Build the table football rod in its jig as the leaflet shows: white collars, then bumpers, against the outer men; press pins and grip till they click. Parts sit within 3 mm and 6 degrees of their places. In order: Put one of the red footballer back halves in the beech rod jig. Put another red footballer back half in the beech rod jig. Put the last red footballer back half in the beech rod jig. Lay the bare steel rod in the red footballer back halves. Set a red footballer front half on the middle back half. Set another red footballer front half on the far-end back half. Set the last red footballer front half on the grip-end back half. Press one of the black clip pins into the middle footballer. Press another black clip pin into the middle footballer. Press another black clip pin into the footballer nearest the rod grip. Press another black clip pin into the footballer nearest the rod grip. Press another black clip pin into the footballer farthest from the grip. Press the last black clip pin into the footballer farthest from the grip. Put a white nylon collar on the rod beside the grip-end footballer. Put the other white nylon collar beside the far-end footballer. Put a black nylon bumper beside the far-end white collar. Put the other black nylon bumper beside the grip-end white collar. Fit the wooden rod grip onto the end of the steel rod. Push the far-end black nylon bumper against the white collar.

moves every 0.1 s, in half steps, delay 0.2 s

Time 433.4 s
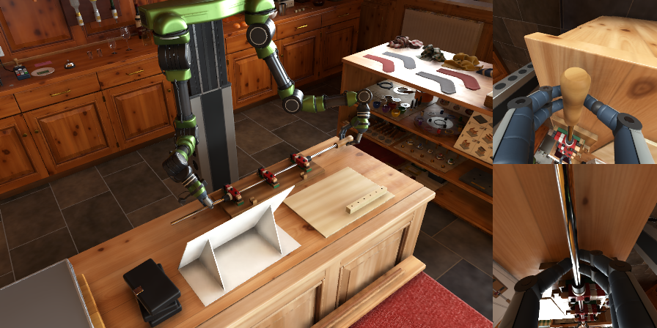C534 R450756553531592522443500582005t500489643i512512647m488511645e420723640 L612758664447585503552535422022t500518643i512479645m488479646e548714697

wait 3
R496496502
R499496502
hold
Rt500528483i500474487m500477489 Lt500472485i500523491m500524491
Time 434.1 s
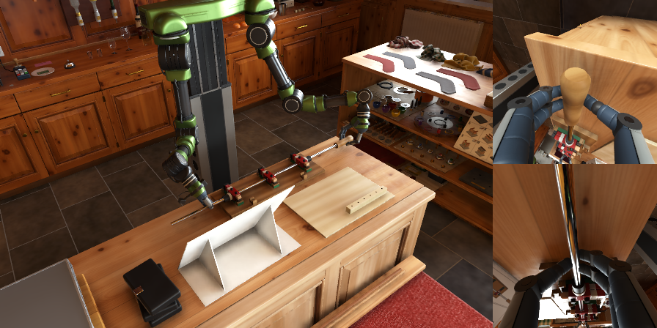C534 R450756553531592522443500582005t500489643i512512647m488511645e420723640 L612758665447585503552535422022t500518643i512479645m488479646e548714697

R498498503t500510496i500491497m500492497 Lt500490496i500508498m500508498
Rt500499500i500501500m500501500 Lt500501500i500499500m500499500
R498498503t500498500i500502500m500502500 Lt500502500i500498500m500498500
Rt500497499i500503499m500503499 Lt500502500i500497500m500497500
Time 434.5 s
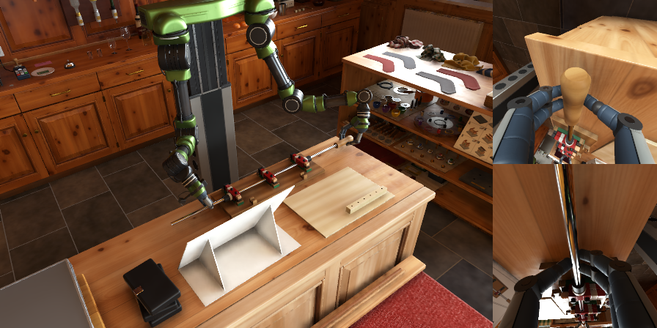C534 R450756553531592522443500582007t500488644i512513647m488512646e420723640 L612757665448585503552535422023t500519644i512479646m488479646e548714697

Rt500497499i500504499m500504499 Lt500503500i500496500m500496500
Rt500487501i500512500m500511501 Lt500511500i500491500m500491500
Ri500511500 Lt500513501
Rt500491501m500508501 Lt500509501i500494500m500494500
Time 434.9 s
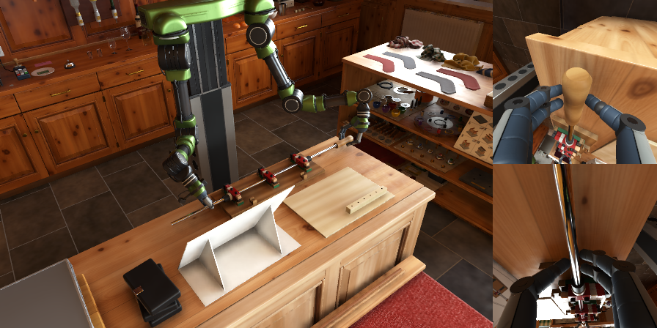C534 R450756553531593522443500582015t500484643i512516647m488516645e420723640 L612757665448585503552535422032t500523644i512475646m488475646e548714697

Rt500497501
R499496502
R497488500m500501500 L500490500
R496474499 L500480500
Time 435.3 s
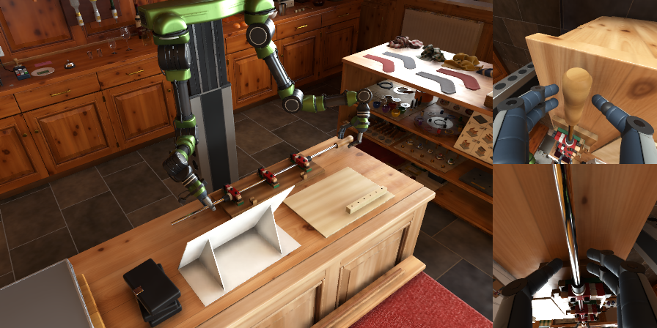C534 R450756553531593522443500582035t500473645i512526647m488525646e420723640 L612757665448585503552535422049t500534645i512468646m488468646e548714697

R492446501 L503462500
R487420508 L504444501
R477394521 L507422500
R471380533 L507408500
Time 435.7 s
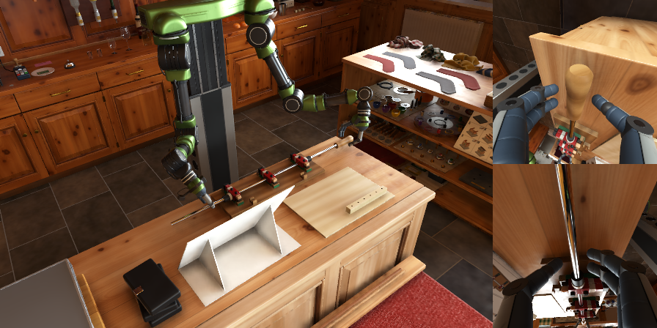C534 R449751553531593521443500582036t500473646i512526647m488526646e420723639 L612754665448585503552535422049t500534645i512468646m488468646e549714696

R465384541 L506410502
R466400542 L503420502
R473426537 L500440503
R480450527 L499458502
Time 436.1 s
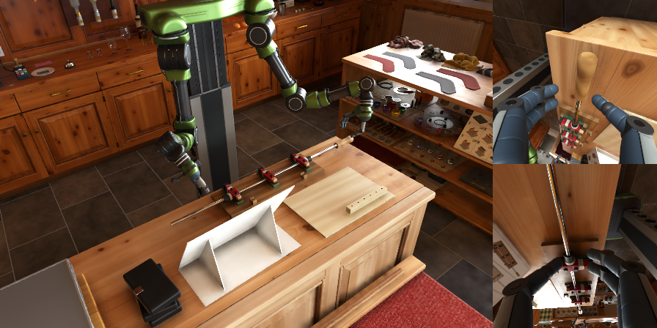C534 R445733558531593521443500582036t500473646i512526647m488526646e420722637 L614740665448585503552534422049t500534645i512468646m488468646e553712696

R487470518 L497474500
R492482511 L497482500
R494490505
R495494504
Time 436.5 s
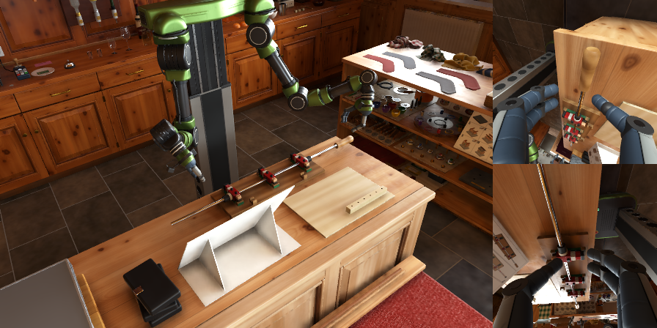C534 R442725562531593521443500582036t500473646i512526647m488526646e419722635 L614734665448585503552534422049t500534645i512468646m488468646e555711695

hold
L499498502
hold
hold
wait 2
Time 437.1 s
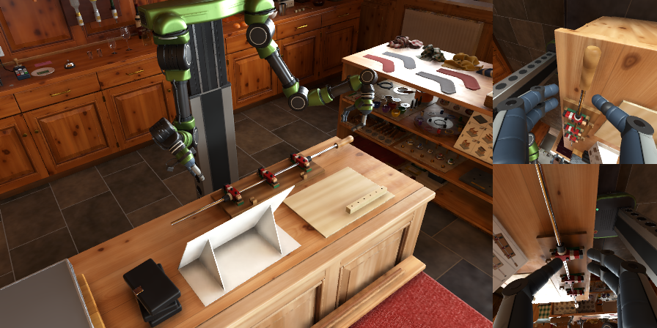C534 R441724562531593522443500582036t500473646i512526647m488526646e419722635 L614733665448585503552535422049t500534645i512468646m488468646e556711695

R499500502
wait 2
R509508502501496498500t500498500i500501500m500502500 L499496504499496492500
R522520501502492494500 L503492510496492482500
R543538502506484489500 L506484519494486468500
R563556502507478483500 L510476530493482452500
R582574501511472478500 L514466545493474435500
